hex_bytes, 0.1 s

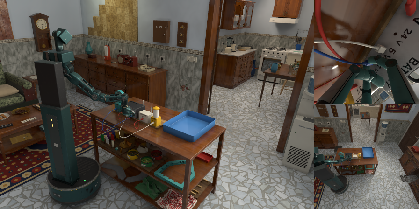R -225 987 2037, 39 77 49, 49 -63 60, 20, tips 0 30 106, 11 6 149, -11 6 149. Base. Camera 1040, 1 39 92, 100 -3 0

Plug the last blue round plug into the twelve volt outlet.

7F9816815800800800D87800800800800800800800800800800800800
